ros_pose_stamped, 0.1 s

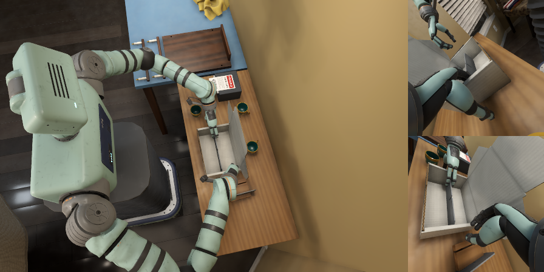R 473 -127 119, -9 2 -100, 72 69 -6, 18, tips 12 24 104, 18 55 105, 3 54 105. L 455 113 38, 1 -8 -100, -15 98 -8, 70, tips 13 2 105, 18 -81 106, 3 -81 105. Base. Camera 340 -316 1127, 7 34 -94, 98 -19 0
right_pose: {position: {x: 0.4726, y: -0.1269, z: 0.1189}, orientation: {x: -0.394, y: -0.918, z: 0.011, w: 0.046}}
right_gripper: {position: 0.0183}
right_thumb: {thumb_x: 0.0124, thumb_y: 0.0237, thumb_z: 0.1044}
right_index: {index_x: 0.0178, index_y: 0.0547, index_z: 0.1054}
right_middle: {middle_x: 0.0030, middle_y: 0.0544, middle_z: 0.1053}
left_pose: {position: {x: 0.4545, y: 0.1128, z: 0.0379}, orientation: {x: -0.077, y: 0.996, z: -0.041, w: 0.002}}
left_gripper: {position: 0.0703}
left_thumb: {thumb_x: 0.0128, thumb_y: 0.0021, thumb_z: 0.1047}
left_index: {index_x: 0.0177, index_y: -0.0807, index_z: 0.1056}
left_middle: {middle_x: 0.0034, middle_y: -0.0808, middle_z: 0.1051}
base: {forward: 0.0000, left: 0.0000, turn_left: 0.000}

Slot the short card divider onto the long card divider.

right_pose: {position: {x: 0.4730, y: -0.1363, z: 0.1171}, orientation: {x: -0.321, y: -0.946, z: 0.022, w: 0.039}}
right_thumb: {thumb_x: 0.0129, thumb_y: 0.0236, thumb_z: 0.1043}
right_index: {index_x: 0.0179, index_y: 0.0553, index_z: 0.1052}
right_middle: {middle_x: 0.0030, middle_y: 0.0545, middle_z: 0.1053}
left_pose: {position: {x: 0.4546, y: 0.1130, z: 0.0379}, orientation: {x: -0.077, y: 0.996, z: -0.042, w: 0.002}}
left_thumb: {thumb_x: 0.0131, thumb_y: 0.0017, thumb_z: 0.1046}
left_index: {index_x: 0.0177, index_y: -0.0808, index_z: 0.1056}
left_middle: {middle_x: 0.0036, middle_y: -0.0808, middle_z: 0.1052}
base: {forward: -0.0001, left: 0.0000, turn_left: 0.000}
